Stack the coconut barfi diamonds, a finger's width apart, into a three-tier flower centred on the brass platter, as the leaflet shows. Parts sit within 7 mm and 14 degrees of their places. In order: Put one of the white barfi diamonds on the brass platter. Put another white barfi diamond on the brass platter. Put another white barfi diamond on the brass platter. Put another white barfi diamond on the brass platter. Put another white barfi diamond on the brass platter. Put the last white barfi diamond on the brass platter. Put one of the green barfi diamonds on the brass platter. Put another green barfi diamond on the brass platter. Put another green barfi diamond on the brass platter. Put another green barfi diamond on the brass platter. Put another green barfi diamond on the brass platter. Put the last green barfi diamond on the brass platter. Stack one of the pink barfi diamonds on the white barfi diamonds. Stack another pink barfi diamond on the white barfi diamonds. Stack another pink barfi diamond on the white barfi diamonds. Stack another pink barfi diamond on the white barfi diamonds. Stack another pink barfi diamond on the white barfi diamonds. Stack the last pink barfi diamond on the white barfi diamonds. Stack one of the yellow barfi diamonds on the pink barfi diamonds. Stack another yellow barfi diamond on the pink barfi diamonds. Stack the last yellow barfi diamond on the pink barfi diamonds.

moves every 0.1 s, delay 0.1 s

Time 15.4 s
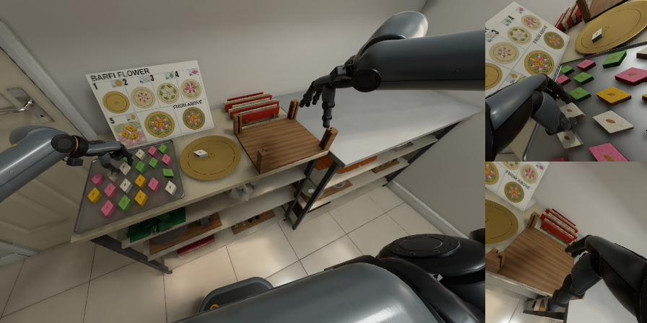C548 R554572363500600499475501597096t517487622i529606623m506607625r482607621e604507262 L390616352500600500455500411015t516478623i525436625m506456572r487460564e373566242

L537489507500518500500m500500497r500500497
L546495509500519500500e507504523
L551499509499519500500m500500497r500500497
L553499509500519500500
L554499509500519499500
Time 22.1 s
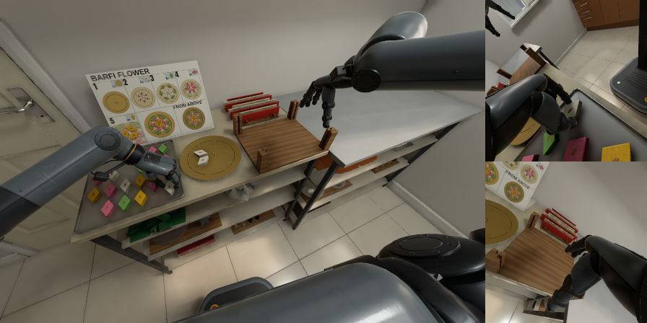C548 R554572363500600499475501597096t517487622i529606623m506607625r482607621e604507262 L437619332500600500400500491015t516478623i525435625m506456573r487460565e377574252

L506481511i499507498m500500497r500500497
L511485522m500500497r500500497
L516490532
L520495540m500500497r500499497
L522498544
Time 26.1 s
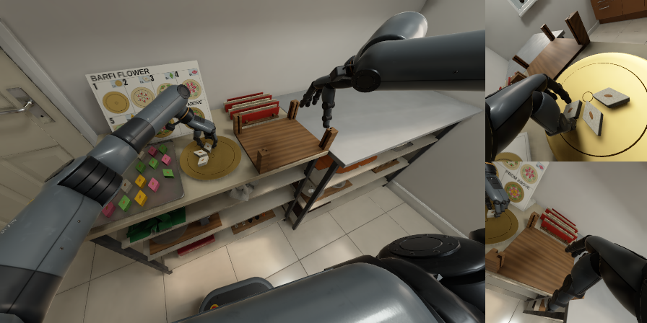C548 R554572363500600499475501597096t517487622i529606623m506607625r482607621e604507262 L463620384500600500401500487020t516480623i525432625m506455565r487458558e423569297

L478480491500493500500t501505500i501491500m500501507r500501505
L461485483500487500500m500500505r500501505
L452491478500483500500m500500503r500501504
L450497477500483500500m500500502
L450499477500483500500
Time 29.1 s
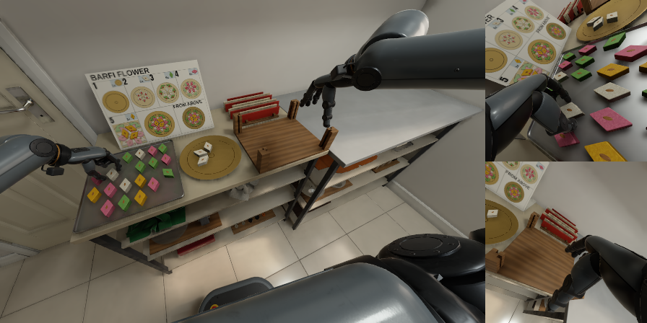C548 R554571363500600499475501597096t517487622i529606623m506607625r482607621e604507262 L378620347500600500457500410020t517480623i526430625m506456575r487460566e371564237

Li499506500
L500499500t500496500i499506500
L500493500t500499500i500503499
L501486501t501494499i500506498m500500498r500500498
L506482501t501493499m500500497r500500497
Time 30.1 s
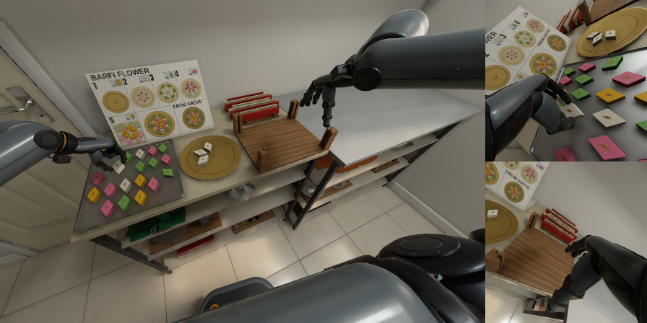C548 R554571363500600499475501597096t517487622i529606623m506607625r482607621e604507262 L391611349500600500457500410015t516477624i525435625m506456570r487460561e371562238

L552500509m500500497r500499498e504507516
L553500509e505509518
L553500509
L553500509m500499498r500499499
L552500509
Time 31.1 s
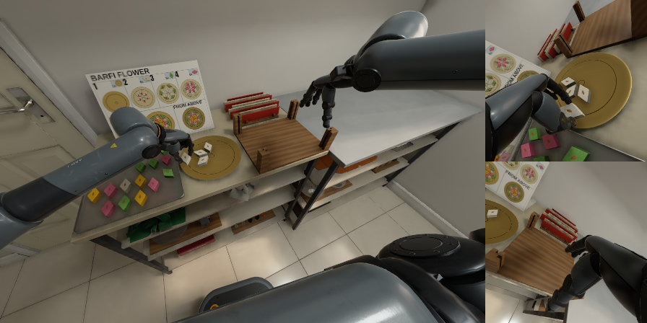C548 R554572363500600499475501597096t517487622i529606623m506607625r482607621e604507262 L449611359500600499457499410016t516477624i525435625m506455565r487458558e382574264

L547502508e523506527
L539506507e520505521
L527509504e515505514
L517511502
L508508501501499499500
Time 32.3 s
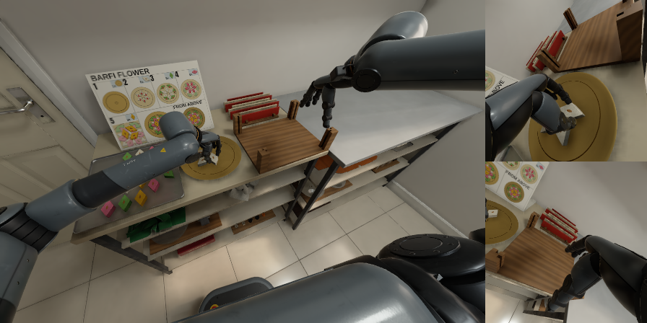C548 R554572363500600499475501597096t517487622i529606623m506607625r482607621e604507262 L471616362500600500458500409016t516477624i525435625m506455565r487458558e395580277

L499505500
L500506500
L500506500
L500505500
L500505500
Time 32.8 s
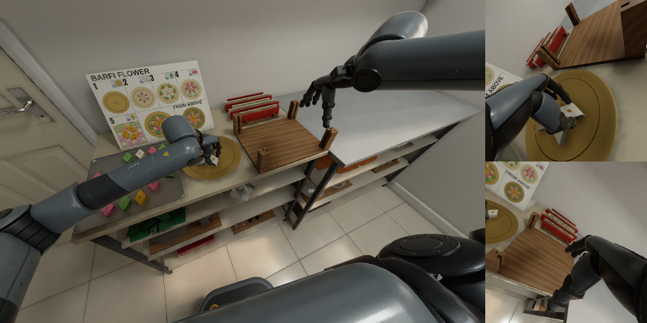C548 R554572363500600499475501597096t517487622i529606623m506607625r482607621e604507262 L471619363500600500461500408016t516477624i525435625m506455565r487458558e396581277

L500505500
L500504500
L500503499
hold
hold
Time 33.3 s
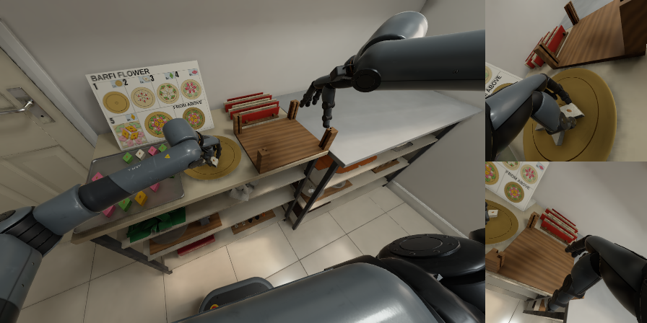C548 R554572363500600499475501597096t517487622i529606623m506607625r482607621e604507262 L471621363500600500461501408015t516477624i525435625m506455565r487458558e396582277

Lt502495499i500504499
Lt501499500i500501500
Lt500501500i500499500
L500501500t500502500i500499500
L500499500t500502500i500498500
L500495500t500503500i500498500
L499488499t500506500i501492500m500501503r500501502
L495482498t500509500i501488500m500500505r500501505
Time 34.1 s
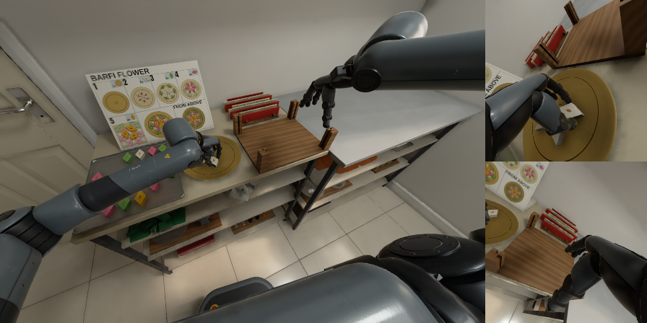C548 R554572363500600499475501597096t517487622i529606623m506607625r482607621e604507262 L471620363500600500461500408019t516480624i525432625m506455565r487458558e396582277

L480480493t501506500m500500506r500501506
L463483486m500500506r500501505
L453489482500501500500m500501505r500500503
L450496480r500500502
L450499480499501500500m500500502
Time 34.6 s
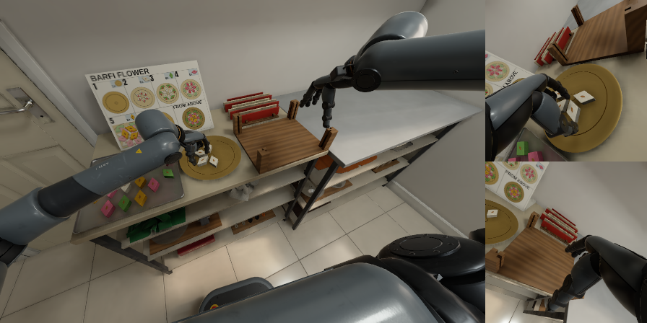C548 R554572363500600499475501597096t517487622i529606623m506607625r482607621e604507262 L457612358500600501461501408032t517487624i527420625m506456573r487460565e386577268

L451500481e477482463
L450500481499501500500t500499500
L450500480
L449500480500501500500
L449499480
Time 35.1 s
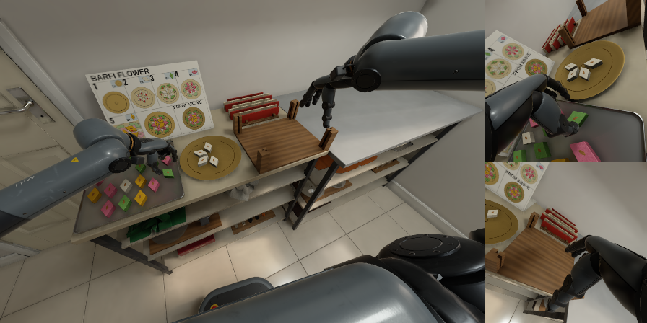C548 R554572363500600499475501597096t517487622i529606623m506607625r482607621e604507262 L429612347501600500459500409032t517487624i527420625m506456575r487460566e374568246

L450500481499501501500
L451501482499501501500
L456505483499501500500
L463508486
L477509491
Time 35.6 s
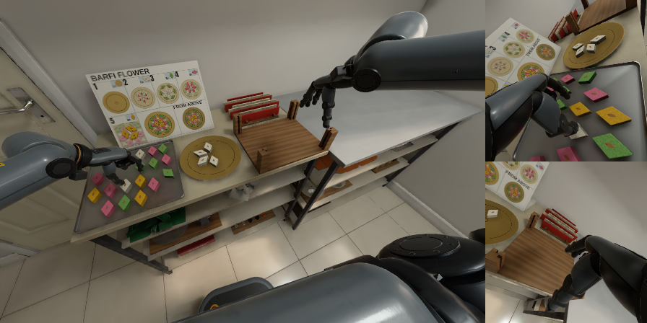C548 R554572363500600499475501597096t517487622i529606623m506607625r482607621e604507262 L402613337500600500458500409032t517487624i527420625m506456575r487460566e370555228

L490508496
hold
hold
hold
hold
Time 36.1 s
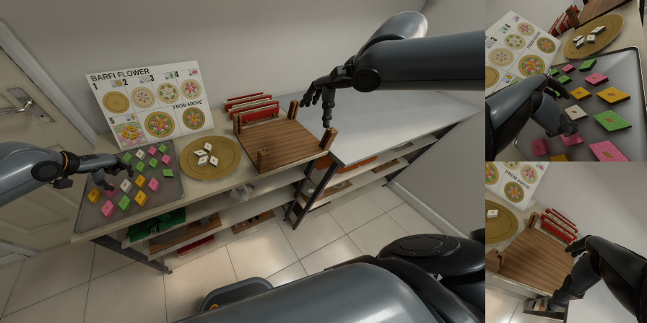C548 R554572363500600499475501597096t517487622i529606623m506607625r482607621e604507262 L396616334500600500458500409032t517487624i527420625m506456575r487460566e370554226

L500504501t500495500i500505500
L501508502
L501510501i500505500
L500511500t500496500i499506500
L500508500t500496500i499506500
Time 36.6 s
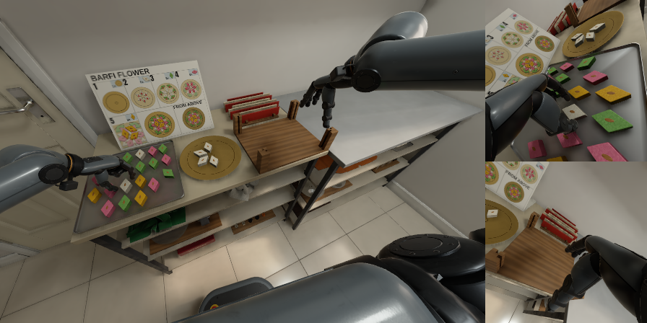C548 R554572363500600499475501597096t517487622i529606623m506607625r482607621e604507262 L396619335500600500458500409025t517482624i526426625m506456575r487460566e370555226

L500505500t500496500i499506500
Lt500496500i499506500
Lt500496500i499506500
Lt500496500i499506500
L500499500t500497500i500504499
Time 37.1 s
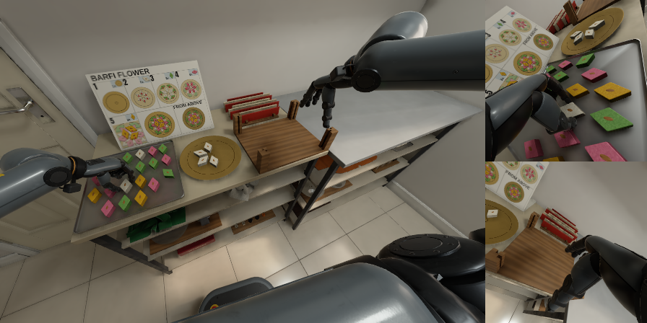C548 R554572363500600499475501597096t517487622i529606623m506607625r482607621e604507262 L396621335500600500458500409016t517478624i525434626m506456575r487460566e370557227

L500493500t501494498i500507497m500500497r500500497
L501486500t501493498
L505482502501497500500t501491498i499509498m500500497r500500497
L511482505500493500500t501491499m500500497r500500497
L521485509500489500500m500500497r500500497
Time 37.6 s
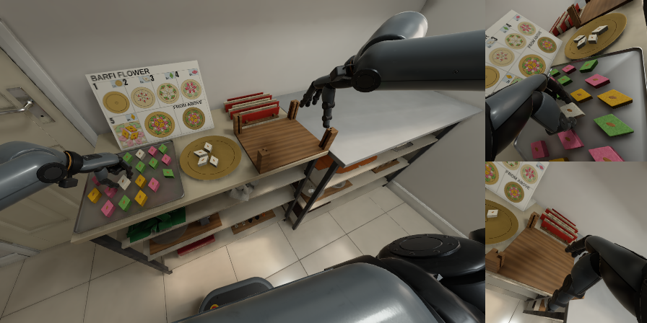C548 R554572363500600499475501597096t517487622i529606623m506607625r482607621e604507262 L397615336500600500461500408015t516477623i525435625m506456572r487460563e370555226

L531490514500487500500e500509516
L539495518500485500500m500500497r500499497
L545498520500485500500
L546500520501485500500m500500497
L546500520501485500500
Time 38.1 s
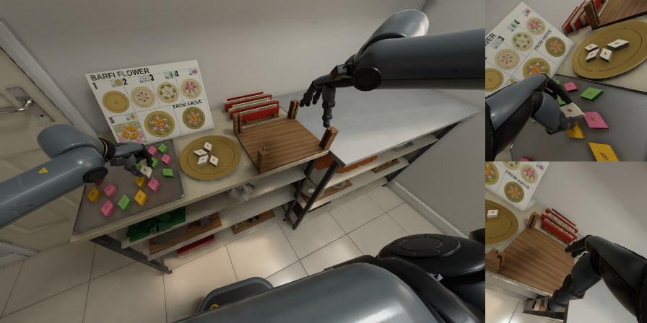C548 R554571363500600499475501597096t517487622i529606623m506607625r482607621e604507262 L417611344500600499486499401015t516477624i525435625m506456567r487459559e371562237

L546500520500485500500
L546500521500484500500
L546500521501485501500
L546500520501485501500
L546500520500485500500e536509545
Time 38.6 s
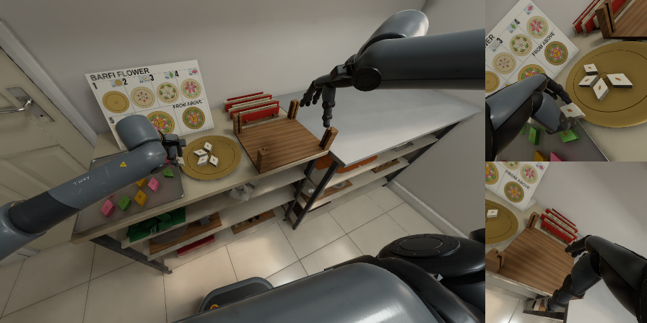C548 R554571363500600499475501597096t517487622i529606623m506607625r482607621e604507262 L443611355500600500515500401015t516477624i525435625m506456566r487459559e382577262

L546499520500485500500e539504543
L545499520501485500500e543503540
L545501520501485500500e545502536
L541503518500485500500
L535505514500486500500
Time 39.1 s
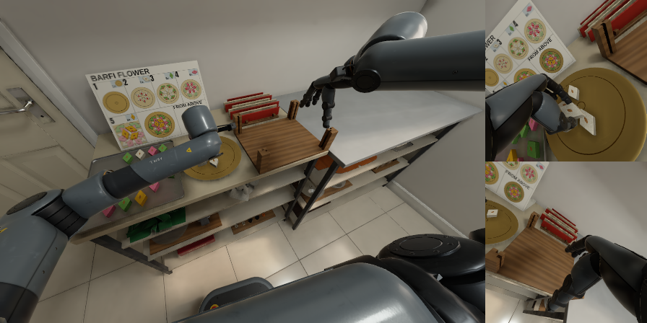C548 R554572363500600499475501597096t517487622i529606623m506607625r482607621e604507262 L468612366500600500544500410015t516477624i525435625m506456566r487459559e405580285

L524508510501489500500
L514510506501492500500
L505508503501496500500
L501505501
L500503500500500500500t503492499m500499499r500499499
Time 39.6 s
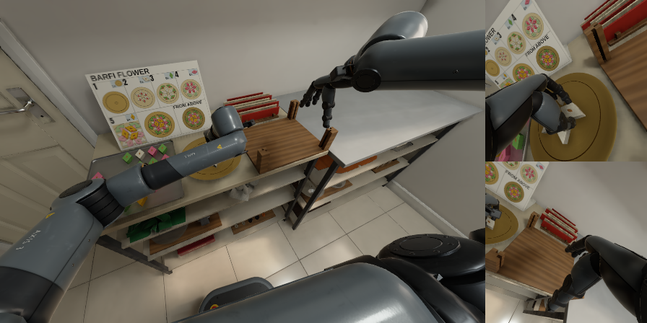C548 R554572363500600499475501597096t517487622i529606623m506607625r482607621e604507262 L477615371500600500557500418015t516477624i525435625m506456566r487459559e421581293

hold
hold
hold
L499500500500499500500
L498502500500497500500
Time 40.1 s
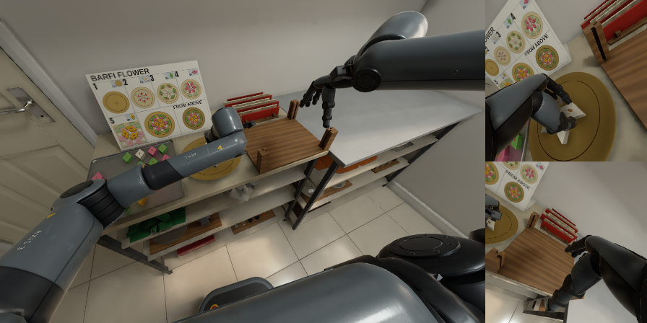C548 R554572363500600499475501597096t517487622i529606623m506607625r482607621e604507262 L477616371500600500558500418016t517478624i525435625m506455565r487458558e421582293

L498505500500496500500
L499506499
L500505499
L500505500
L499506500
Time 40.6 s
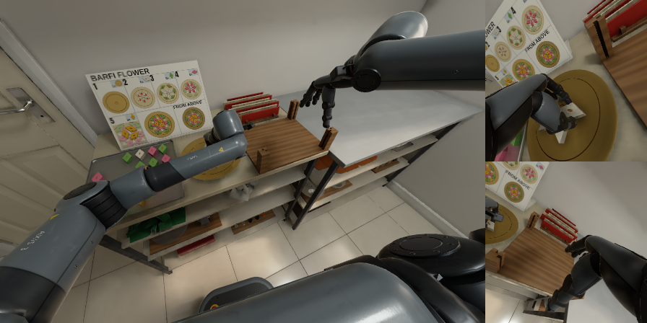C548 R554572363500600499475501597096t517487622i529606623m506607625r482607621e604507262 L477619371500600500561500421016t517478624i525435625m506455565r487458558e422583292

L499506500
L500505500
L500503500
hold
hold
Lt500492499i499508498
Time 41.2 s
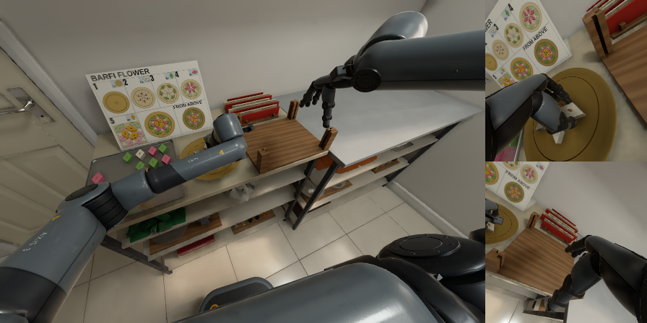C548 R554572363500600499475501597096t517487622i529606623m506607625r482607621e604507262 L477621371500600500561500421016t517477624i525435625m506455565r487458558e422584292

Lt500497499i499503499
Lt500501500i500499500
L500500500i500499500
L500498500t500502500i500498500
L500495500t500502500i500498500
L499488500t500504500i500496500
L495482500500502500500t500508500i501490500m500501504r500501504e493491502
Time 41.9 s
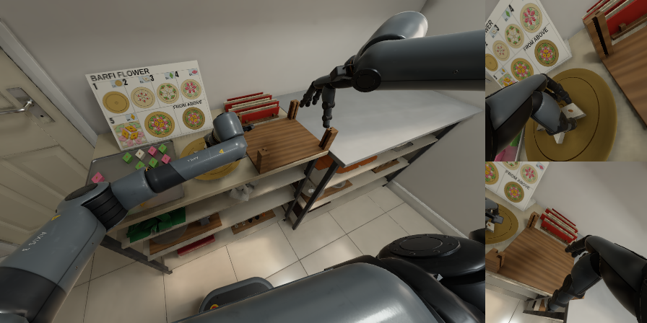C548 R554572363500600499475501597096t517487622i529606623m506607625r482607621e604507262 L477620371500600500561500421020t517480624i525432626m506455565r487458558e422583292

L480482500500508500500t500509500i501488500m500501507r500501505e476490495
L464484501500514500500t500505500m500501507r500501505
L454490501500517500500t500501500i500496500m500500505r500501505
L451496501500518499500m500500503r500501504
L451499501500519499500m500500502
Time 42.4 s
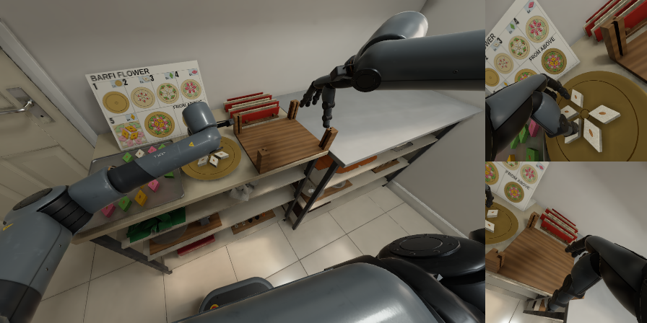C548 R554572363500600499475501597096t517487622i529606623m506607625r482607621e604507262 L460612371500600500542500409033t517488624i527420626m506456573r487459565e407580287

L451500501499519500500e463492471
L451500501499519500500e467489472
L451499501500519500500e471489472
L451499501500518500500e476489474
L451500501500518500500e480488476
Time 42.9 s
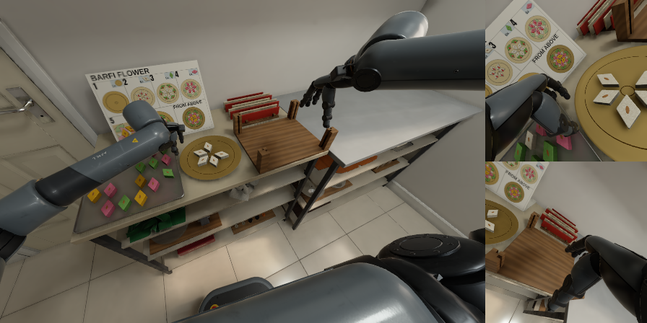C548 R554571363500600499475501597096t517487622i529606623m506607625r482607621e604507262 L433612372500600500506500400033t517487624i527420626m506457574r487460566e388575272

L451499501500519499500
L451499501500519499500
L452500501500518500500
L452502501500518501500
L456505501500516500500
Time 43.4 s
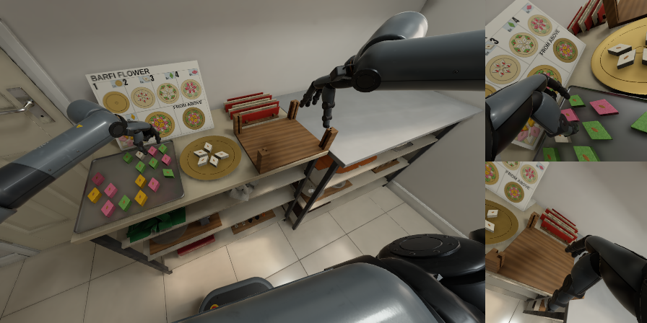C548 R554572363500600499475501597096t517487622i529606623m506607625r482607621e604507262 L406612373500600500471500404033t517487624i527420626m506457574r487460566e380569262

L463508501500512500500m500500501
L478508501500506500500
L491507500
L497504499
L499501500500500501500
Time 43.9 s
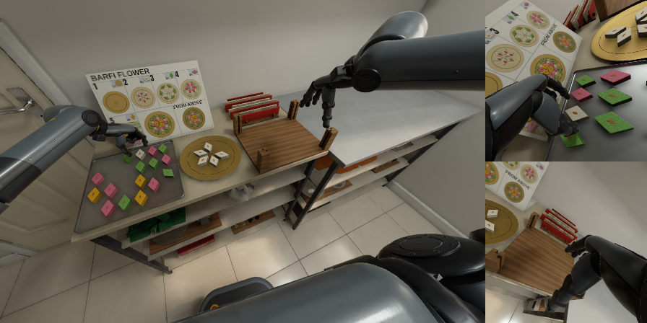C548 R554572363500600499475501597096t517487622i529606623m506607625r482607621e604507262 L393616373501600500458500409033t517487624i527420626m506457575r487460566e381569263

hold
hold
L501504500t500498500i500504500
L501507499t500495500i499506499
L500510499500501500500i499506499
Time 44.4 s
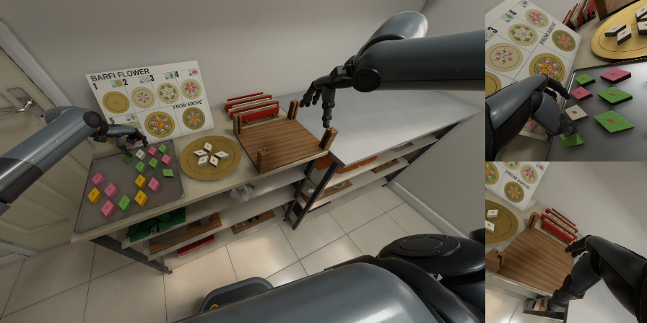C548 R554572363500600499475501597096t517487622i529606623m506607625r482607621e604507262 L393617373500600500458500409031t517487624i526422626m506457575r487460566e381570263

L500511500t500496500i499506500
L500509500t500496500
L500505500t500496500i499505500
Lt500496500i499507500
Lt500495500i499506500
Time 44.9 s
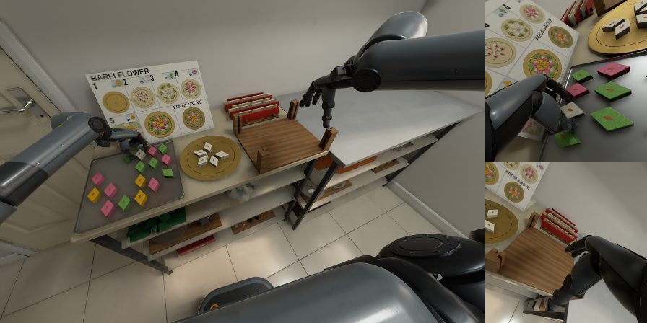C548 R554572363500600499475501597096t517487622i529606623m506607625r482607621e604507262 L393621373500600500457500410020t517480624i526431625m506457575r487460566e381571263

Lt500495500i499506500
L500499500t500499499i500503499
L500493500t501495499i500507498m500500498r500500499
L500486500t501493498i499508497m500500497r500500497
L505482500500503500500t501492499m500500497
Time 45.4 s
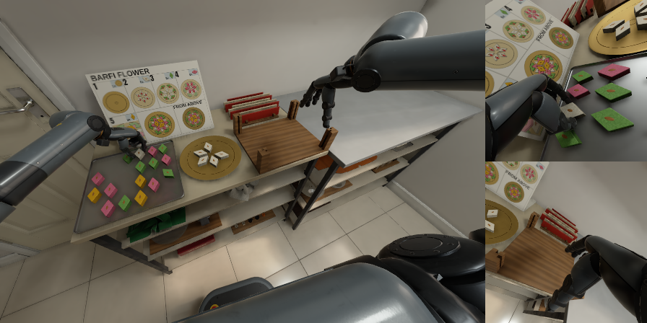C548 R554572363500600499475501597096t517487622i529606623m506607625r482607621e604507262 L393619374500600500457500410016t516478624i525435625m506456574r487460566e381571263

L513482501500508500500t501492499m500500497r500500497
L525485503500512500500m500500497r500500497
L536490504500515500500m500500497
L545495505499517500500m500500497r500500497e511499517
L551498506499517499500e513498519
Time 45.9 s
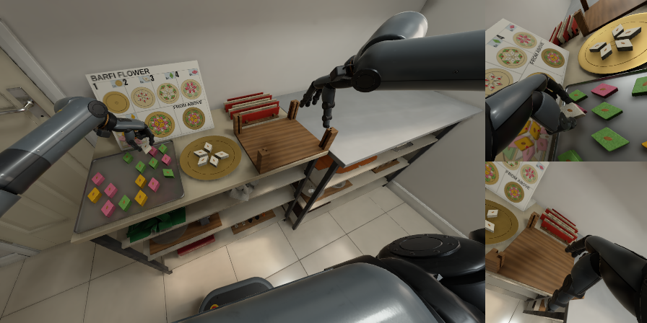C548 R554572363500600499475501597096t517487622i529606623m506607625r482607621e604507262 L406612375500600500439500420015t516478624i525436625m506456569r487460561e383569267

L553499506500516499500m500500497r500499498
L553500506500517500500
L553500506500517500500
L553499506500516500500
L552500505500516500500
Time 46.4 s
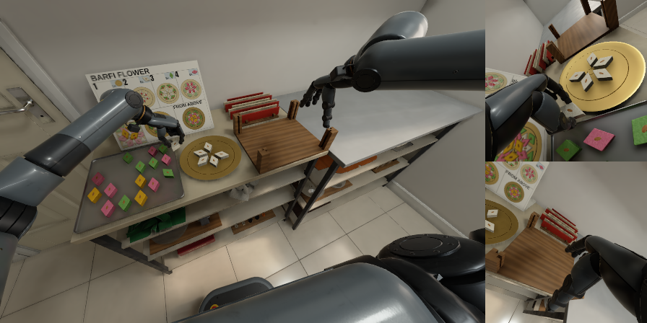C548 R554572363500600499475501597096t517487622i529606623m506607625r482607621e604507262 L435611378500600500417500444015t516478624i525435625m506456566r487459559e392570279

L553500505500517499500
L553499506500517500500
L552500506500516500500e535493524
L547502505500516500500
L539505504501516500500
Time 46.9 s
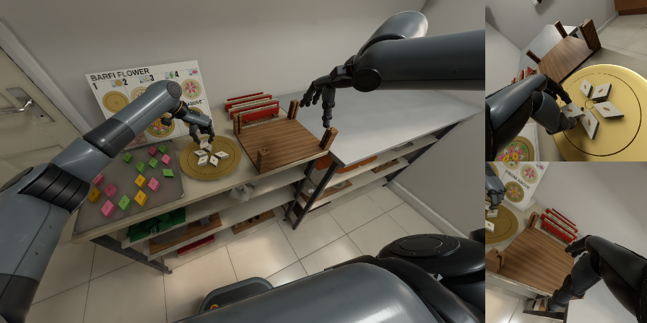C548 R554571363500600499475501597096t517487622i529606623m506607625r482607621e604507262 L464611381500600499404500473015t516478624i525435625m506456566r487459559e410569292

L528508503501513499500
L517510501500509500500
L507508501500505500500
L501505500
hold
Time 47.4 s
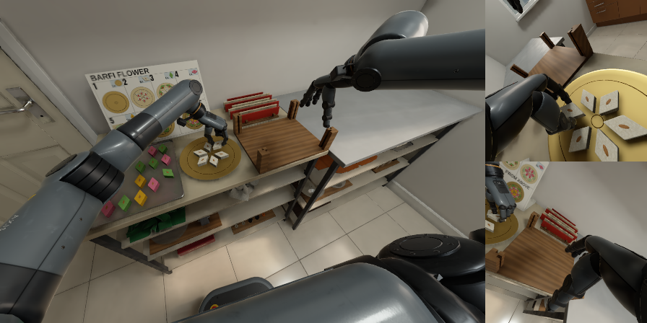C548 R554571363500600499475501597096t517487622i529606623m506607625r482607621e604507262 L475616382500600500400500491015t516478624i525435625m506456566r487459559e425567298

hold
hold
hold
L500501500500499500500
L500503501500498500500
L500505501500498500500
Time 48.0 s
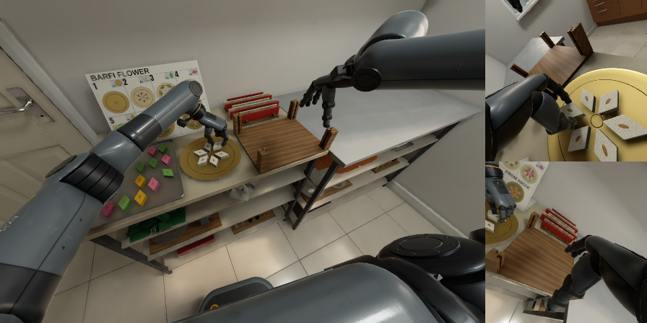C548 R554571363500600499475501597096t517487622i529606623m506607625r482607621e604507262 L475616382500600500400500490015t516478624i525435625m506456566r487459559e424568298

L501506500
L500505500
L500505500
L500506499
L500506499
